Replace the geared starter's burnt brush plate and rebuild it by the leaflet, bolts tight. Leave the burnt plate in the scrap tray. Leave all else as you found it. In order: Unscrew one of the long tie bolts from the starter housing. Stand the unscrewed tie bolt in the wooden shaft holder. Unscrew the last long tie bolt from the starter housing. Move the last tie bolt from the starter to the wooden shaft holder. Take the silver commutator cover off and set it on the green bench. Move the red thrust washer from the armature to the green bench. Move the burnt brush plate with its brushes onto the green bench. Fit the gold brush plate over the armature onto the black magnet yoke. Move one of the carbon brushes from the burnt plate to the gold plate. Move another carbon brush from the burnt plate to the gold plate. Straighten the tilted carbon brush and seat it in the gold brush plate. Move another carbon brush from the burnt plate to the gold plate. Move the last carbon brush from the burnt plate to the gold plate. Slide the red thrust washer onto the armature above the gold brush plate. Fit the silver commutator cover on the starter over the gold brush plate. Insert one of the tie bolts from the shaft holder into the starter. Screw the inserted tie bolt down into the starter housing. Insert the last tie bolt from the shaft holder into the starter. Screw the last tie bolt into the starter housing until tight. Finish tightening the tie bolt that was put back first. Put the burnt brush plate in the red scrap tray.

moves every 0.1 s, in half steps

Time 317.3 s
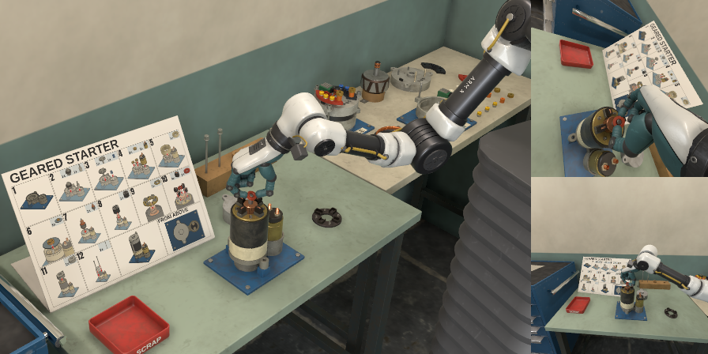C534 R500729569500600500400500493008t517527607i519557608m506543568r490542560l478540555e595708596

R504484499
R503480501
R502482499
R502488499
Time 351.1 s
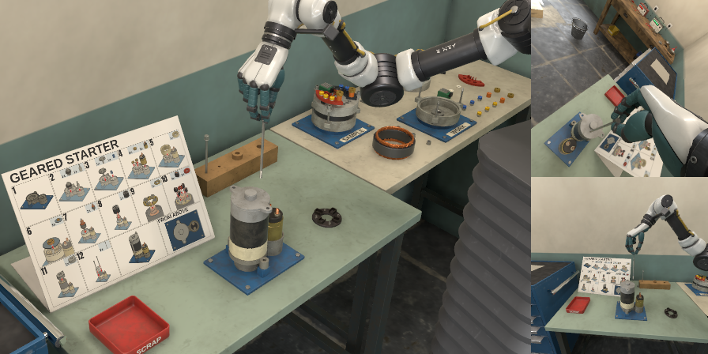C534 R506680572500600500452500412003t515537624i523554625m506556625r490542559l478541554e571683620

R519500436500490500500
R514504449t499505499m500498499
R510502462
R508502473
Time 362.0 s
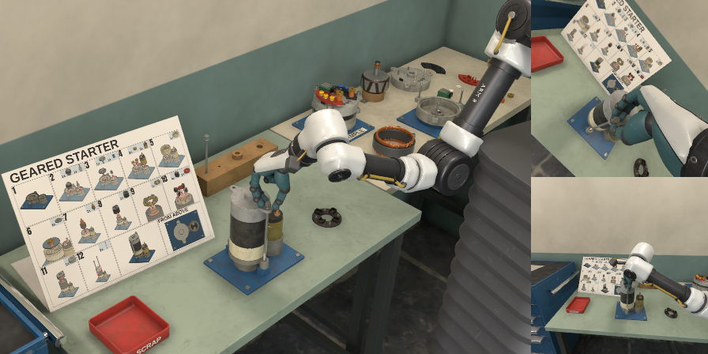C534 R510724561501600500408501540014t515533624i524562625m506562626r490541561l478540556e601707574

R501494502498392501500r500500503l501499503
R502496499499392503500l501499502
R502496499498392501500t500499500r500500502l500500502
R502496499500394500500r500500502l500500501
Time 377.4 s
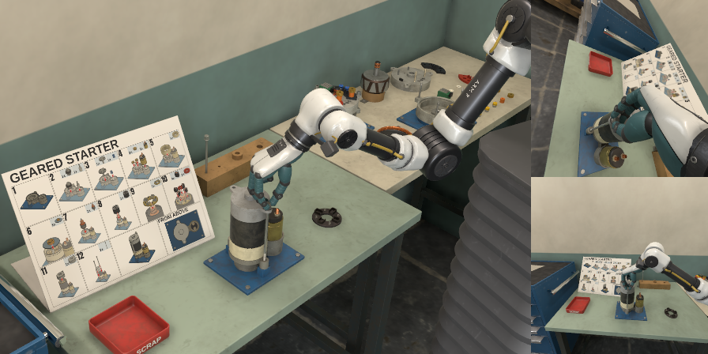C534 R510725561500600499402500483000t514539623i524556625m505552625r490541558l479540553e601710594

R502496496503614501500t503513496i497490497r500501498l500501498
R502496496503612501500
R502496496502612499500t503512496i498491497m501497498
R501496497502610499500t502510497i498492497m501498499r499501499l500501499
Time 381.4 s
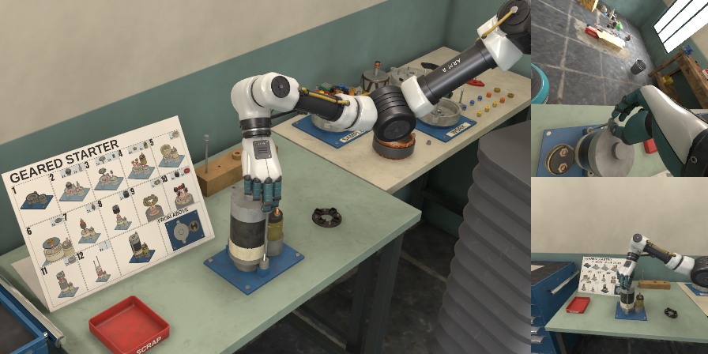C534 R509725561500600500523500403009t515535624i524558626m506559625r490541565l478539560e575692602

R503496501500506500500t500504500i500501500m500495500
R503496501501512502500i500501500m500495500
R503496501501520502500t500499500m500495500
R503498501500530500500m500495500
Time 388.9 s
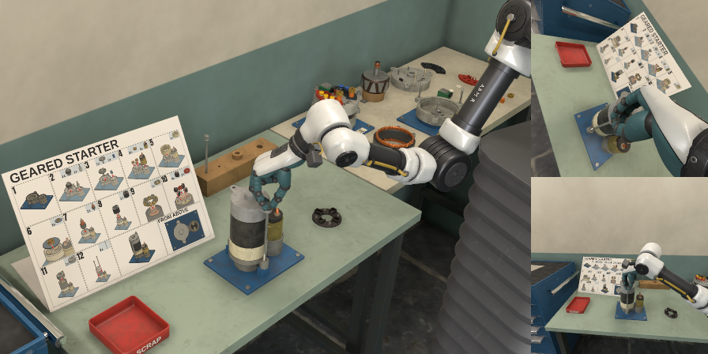C534 R511725560501600500402501522000t514540623i525554625m506555625r490541557l478541552e603710582

R500494500503612501500
R500494500503610501500r500502499
R500494500503606501500
R500494500501590502500
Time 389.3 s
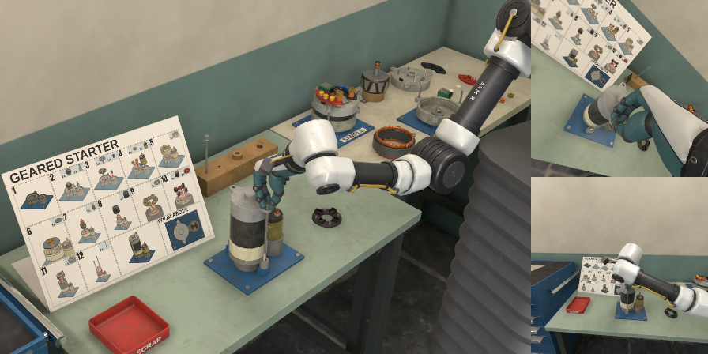C534 R510725560501600500444500583000t514540623i525554625m506555625r490542556l478541551e597702568

R501494502501572502500
R502492503500540500500
R502492503500516500500t505514495
hold
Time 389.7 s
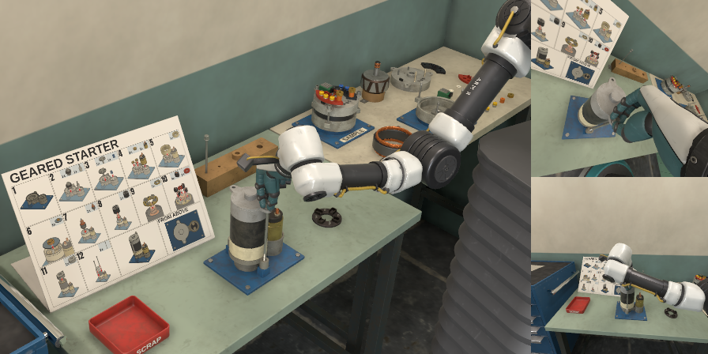C534 R510725560500600500466500594000t514540623i525554625m506555625r490543556l478541551e591697565

hold
R502494503500496500500t504511496i497493497m500494497
R501494504500494500500t501504499i499498499m500498499
R501494504500486500500t500499500i500501500m500501500
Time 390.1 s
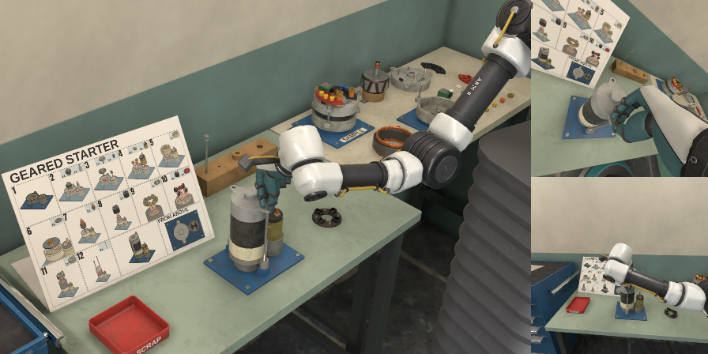C534 R510725560501600500464500593001t514539624i525555625m506555625r490543556l478541551e591697565

R501494504500478500500t500497500i500503500m500504500
R501494504500468500500t500496500i500505500m500506500
R502496503500458500500t501495500i500507500m500506500r500500503l500500503
R503498501500428500500t501495500i499505500r500499504l500499503
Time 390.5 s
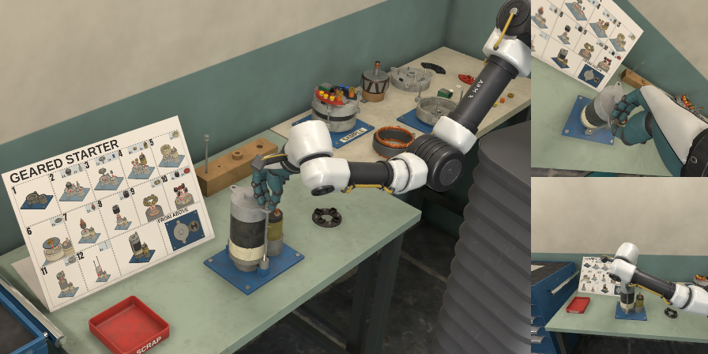C534 R510724561501600500442500581013t514533624i525560625m506561625r490542557l478541552e595700567

R504498499500402500500t501496500r500498507l501498506
R506498501498386501500t501499500m501500500r500499504l500499504
R504496502498384501500t500501500r500500504l500500503
R501496502500384500500r500500502l500500502
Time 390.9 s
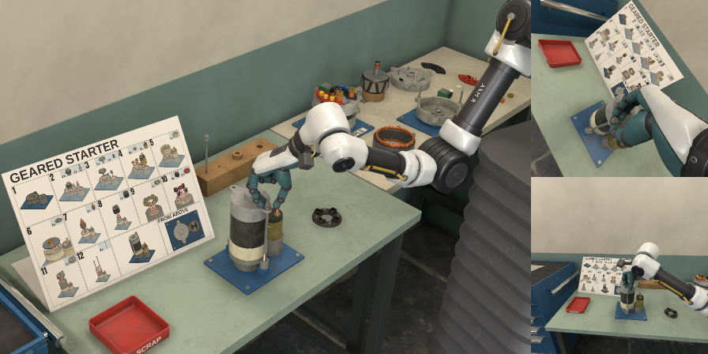C534 R510725561501600500401501516016t515531624i524562625m506562625r490541563l478540557e602709579

R502496499500384500500r500500502
R502498499498386501500r500500502
R502498499497388499500r500500502l500500501
R502498499499386498500r500499501
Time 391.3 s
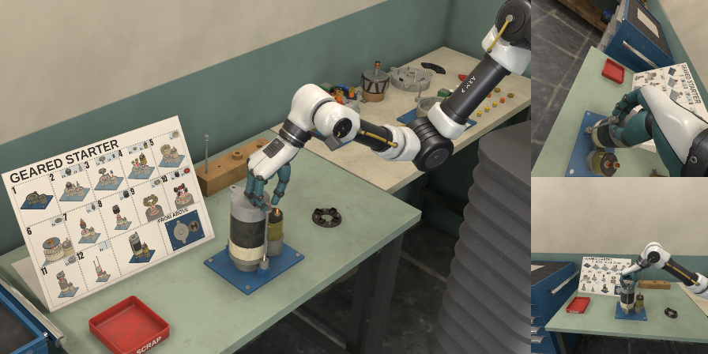C534 R510725561500600501420501440015t515532624i524562625m507562625r490541566l478540559e597709600

R502496499499384498500r500499501
R502496499499384498500l501499501
R502496499498384497500
R501494497496392498500
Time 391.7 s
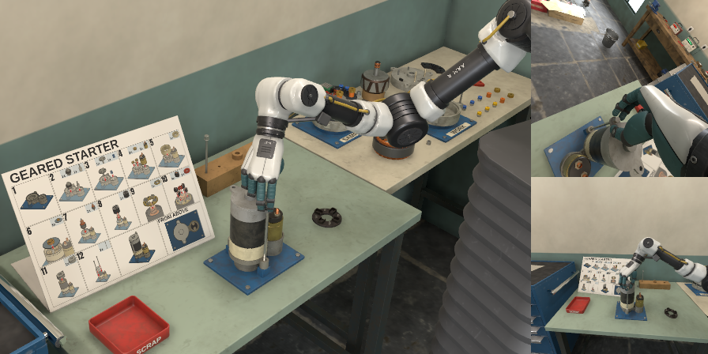C534 R510725561500600501488501401015t515532624i524562625m507562625r490540566l479539560e584699609

R501494497497404499500
R503494498497438499500
R504494499499472498500
hold
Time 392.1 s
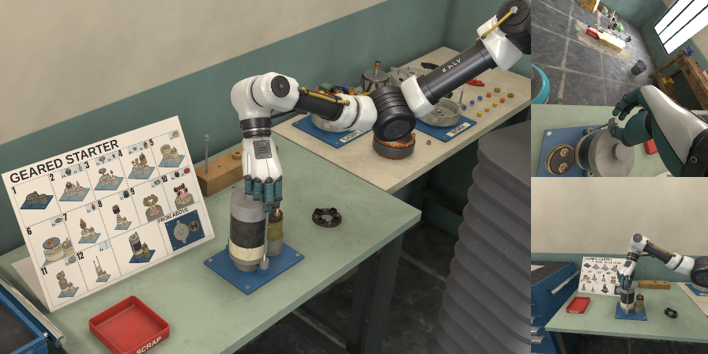C534 R509725561501600500524500403015t515532624i524562625m507562625r490540566l479539560e575692602

hold
hold
R502498499501502502500t500504500i500495500m500496500
hold
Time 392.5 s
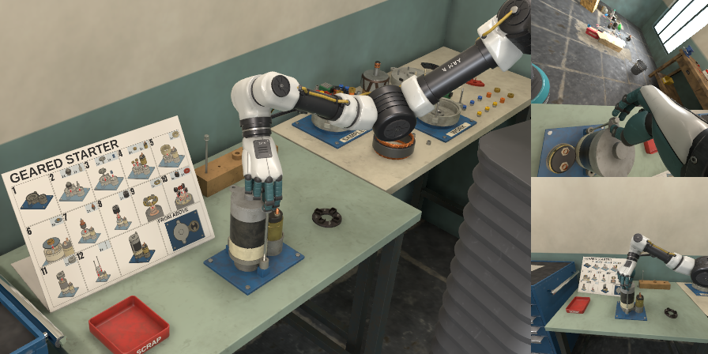C534 R509725561500600500524500403012t515533624i524560625m507560625r490540566l479539560e575692602

R503498498501504502500t500504500i500495500m500495500
R503496501501506502500t500504500i500499500m500495500
R503496501500512500500m500495500
R503496501500520500500t500500501i500499500m500499500
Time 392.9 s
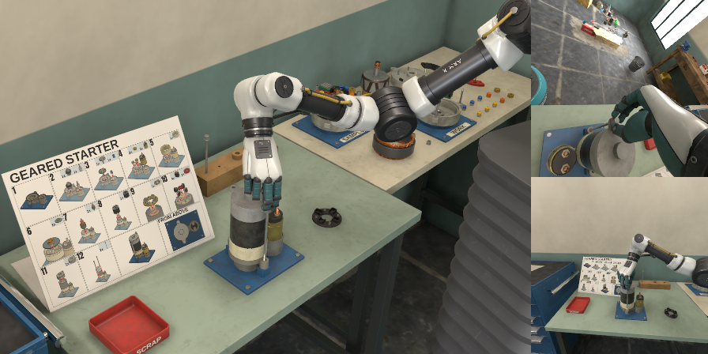C534 R509725561500600500518500402006t515536624i524558626m507556626r490540566l479539560e576693603

R504496502500528500500t501505498i499495498m499497498r500500499l500500499
R504498502500540500500t501510496i499492497m499495496r500500497l500500497
R504498502500566500500t502512495m499493496l501500497
R506496501501592502500t502512496i498492498r500500497
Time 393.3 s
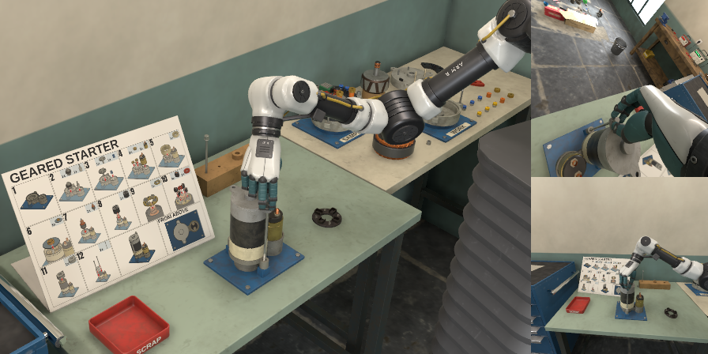C534 R510725561501600501481501402003t515539623i525557625m506556625r490540564l479539557e582697608

R507496500501604502500t502513495i498492497m500493496r500500497l501501497
R506496498498606501500i497490497m500492497r500500497
R505494497498606501500i497489496r500500497
R504494495501606502500t504512496m500492496r500500497l500500498
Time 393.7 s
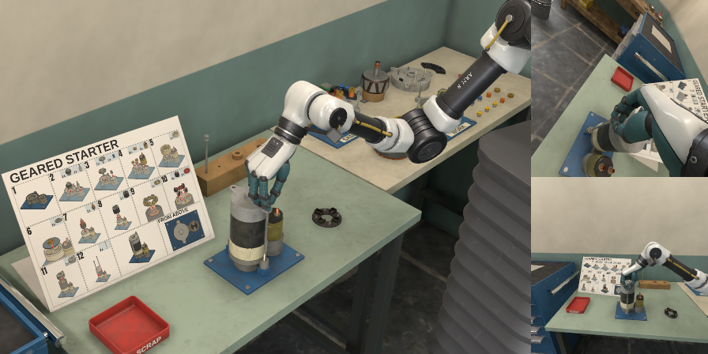C534 R510725561500600500420500440002t513539623i524557626m506555625r491540560l479540554e595707606

R504494495501606502500
R502494496501606502500r500501497l500500498
R502494496500608500500
R502494496502606499500
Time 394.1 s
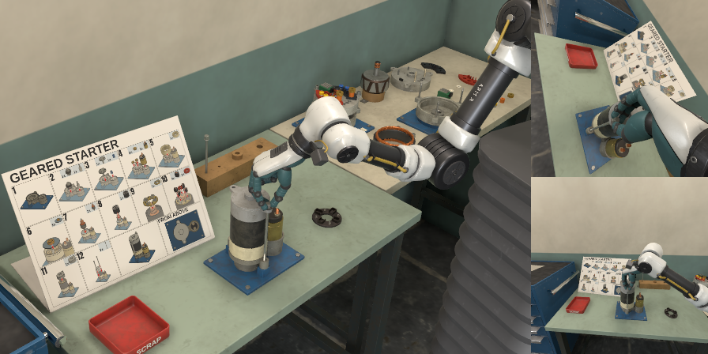C534 R510725561500600500401500511002t513539623i524556625m507555625r491541557l479540552e603710585

R502494496502606499500t505513495i498491496r499501499l500501499
R502494496503606501500
R501494497501602502500
R501494497501598502500t505514495r500501499l500501499
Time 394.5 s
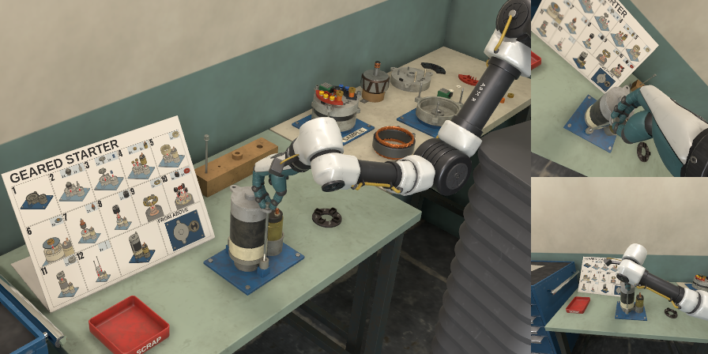C534 R510725560500600500433500574002t513538623i524555625m507555625r490541557l479541552e599704570

R501492497500582500500
R499492498500564500500
R500492500500538500500
hold
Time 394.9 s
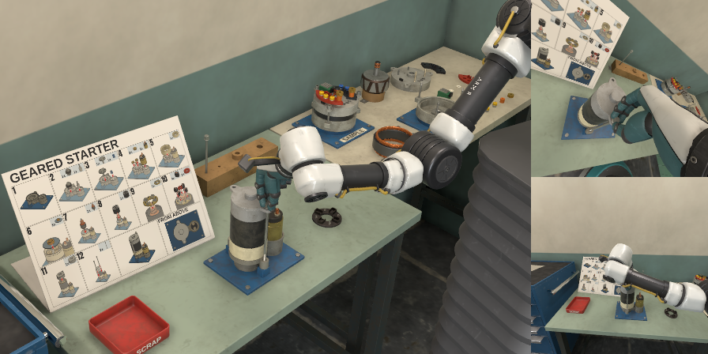C534 R510725560500600501466499594002t513539623i524555625m507555625r490542556l478542551e591697565

Rt506514495m499492496r500501500
hold
hold
Rt503507498i499496499m500496498
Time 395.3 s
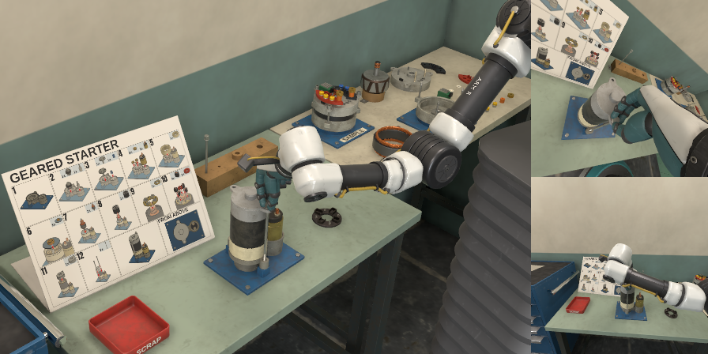C534 R510725560500600501466499594002t514538623i524555625m506555625r490543556l478542551e591697565

R501492502500496500500t499500500i501500500m501500500r500499500
R501492502500488500500t500498500i500502500m500503500
R501494502498478501500t500496500i500504500m500505500
R501494502498468501500
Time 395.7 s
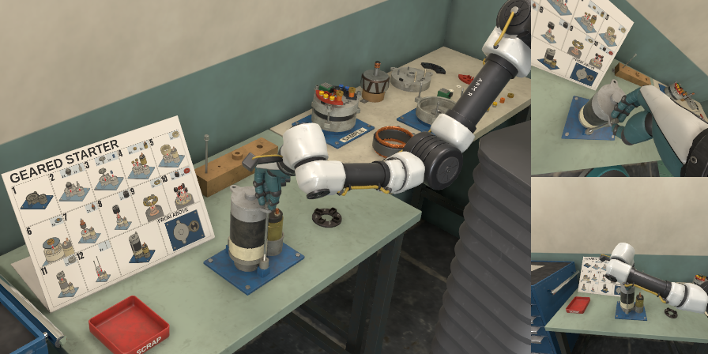C534 R510724560500600500456500590009t513534624i525558625m507558625r490542556l478542551e592698566

R503498501500458500500
R503498501502432499500
R504500499500406500500
R506498501500394500500
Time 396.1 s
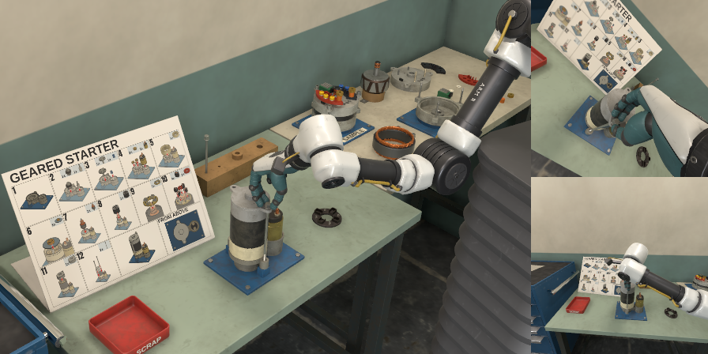C534 R510725561500600500417500556011t513534624i525560625m507560625r490542556l478542551e599705571

R504496502500390500500m500501500
R503496501500390500500t501500500i499501500m500502500r500498503l500499501
R502498499500392500500t501499501r500499506l500498505
R502498499498392501500i499501500r500499505l500499504
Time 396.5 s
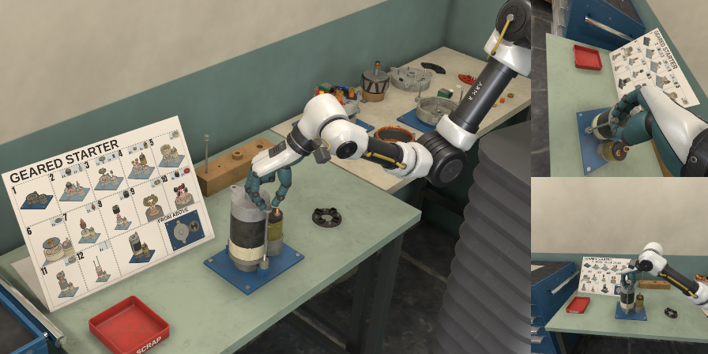C534 R510725561500600501401500483013t514533624i524561625m507561625r490540560l478540554e602710587

R502496499498390501500i500501500l501498504
R503496501500388500500t501499500r500500502l501499504
R502496499499390498500r500500502l501499504
R502498499499390498500
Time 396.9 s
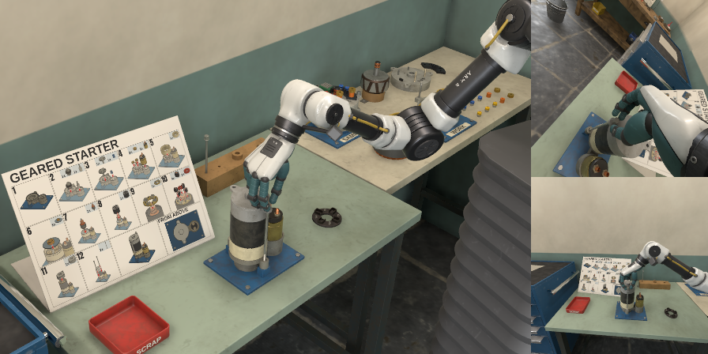C534 R510725561499600501441500419015t515532624i524561625m507562625r490540563l479539558e593706606

R502498499499390498500r500500502
R500496500501390497500r500500502
R500496500501390497500l500500501
R501496497499398498500r500500502
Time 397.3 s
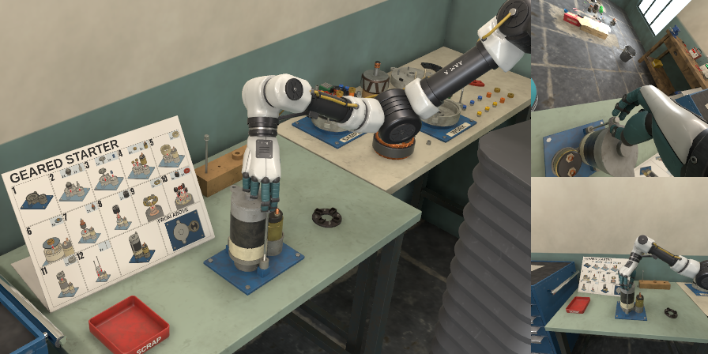C534 R509725561500600501513501401015t515532624i524561625m507562625r491540565l479539559e579695606

R502496496499412498500
R503494498499446498500
R504494499500478500500
hold
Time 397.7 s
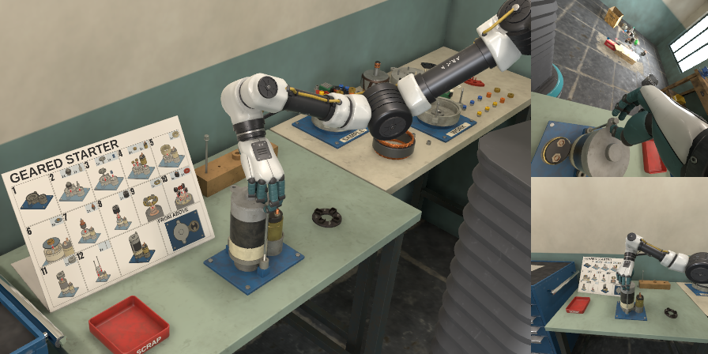C534 R509725561500600500544500410015t515532624i524561625m507562625r491540566l479539560e572688597

hold
hold
Rt500505500i500496500m500495500
R502496499500502500500
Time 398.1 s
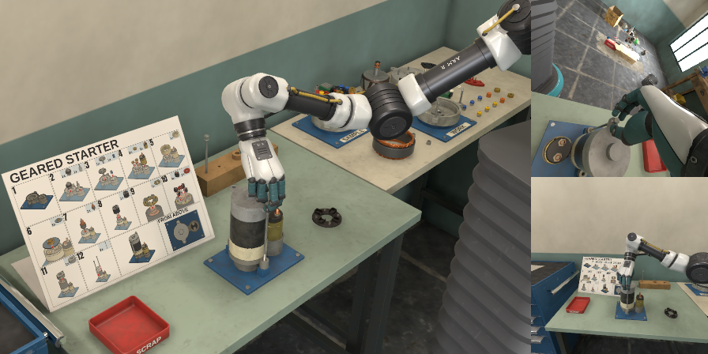C534 R509725561500600500544500410011t515534624i524560625m507560625r491540566l479539560e572688597

R503496501500504500500i500496500m500495500
R504496502500506500500t500504500i500496500m500495500
R504496502500512500500t500499500i500495500m500499500
R503496501500520500500t500499500
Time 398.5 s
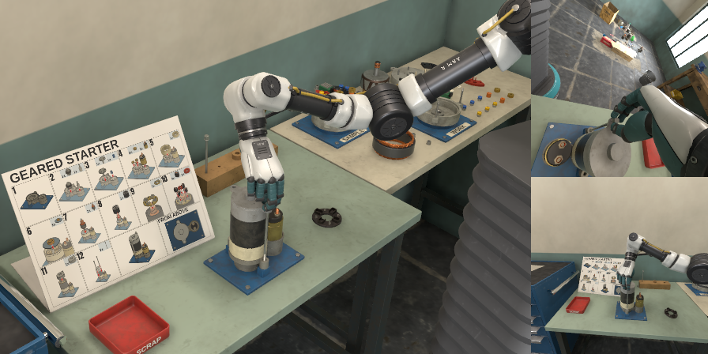C534 R509724561500600500538500408006t515536625i525556626m507557626r491540566l479539560e572689598

R504498502500530500500t501506498i499498499m499496498r500500499l500500499
R504498502500542500500t501513496i498496498m499492497r500500497l500500498
R504498502501568502500t502518494i498493497m499490496l501500497
R504496502501596502500i498493497r500500497
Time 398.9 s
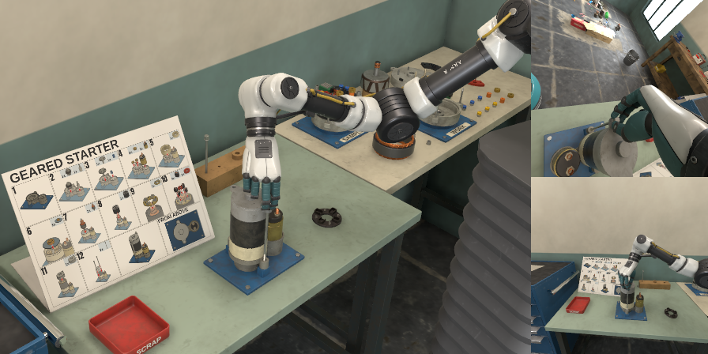C534 R510725561500600501501501400001t515540624i524556625m506556626r491540564l479539557e578694605

R506496501498610501500t502513495r500500497l501501497
R506496498498614501500t502514495i497491497m500491495
R505496497500614500500r499500497l500500498
R505496497500614500500t501513495i498490496m500490495r499500497l500500498
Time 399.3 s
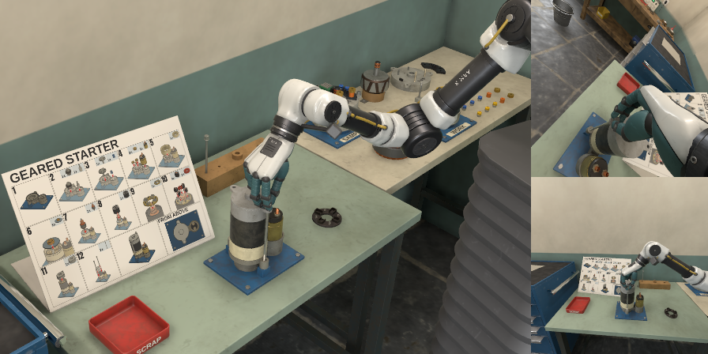C534 R510725561500600500430500429001t515540624i524557626m506556626r490540560l479539555e592705608

R503496498500612500500l500500498
R503496498500612500500r500501497l500501498
R502496496502612499500
R502496496502612499500t502513495i497493497m499491495l500501498
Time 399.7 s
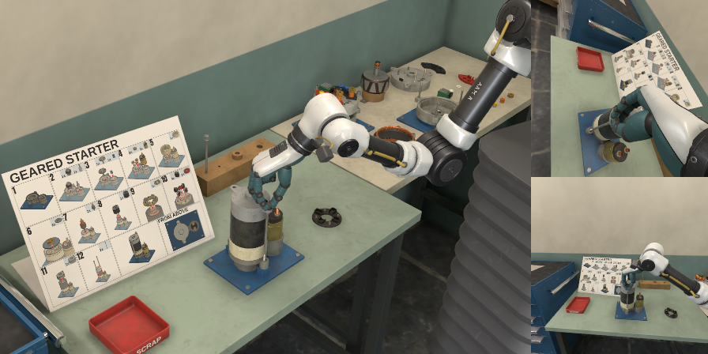C534 R510725561500600500400500499001t515540624i525555625m507556626r490541558l479540552e602711589

R502494496502614499500t502511496i498494498m499492496r500501499
R502494499502614499500t502513495m499491495l500501499
R502494499500612500500t502510497i498494498m499493496r500501499
R502494499501608502500r500501499
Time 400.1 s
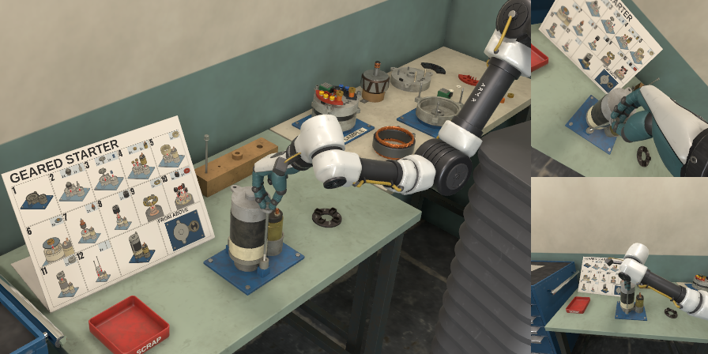C534 R510725560500600500429500570001t515539624i524555625m506555626r490542556l478541551e600705571

R500494500501592502500t502512496m500492496
R501494502500574500500t503514495i498493497m500492496r499501499
R503494501500544500500t503516494i498492497m500491496
hold
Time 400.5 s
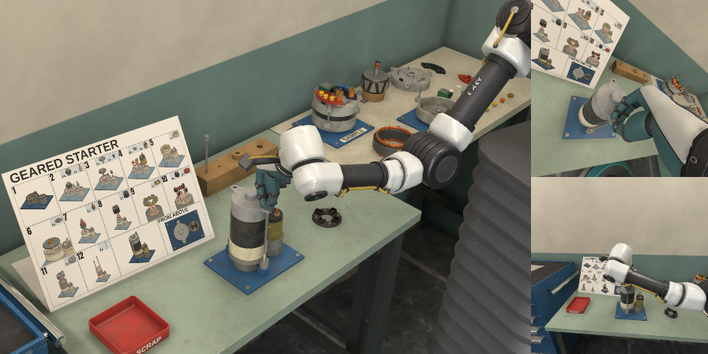C534 R510725560500600500466500594001t515539624i524555625m506555626r490542556l478541551e591697565

Rr500501500
R503494501500500500500
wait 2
Rt501509497i499496498m500495497
Rt500501500i500499500m500499500
Rt500498500i500502500m500502500
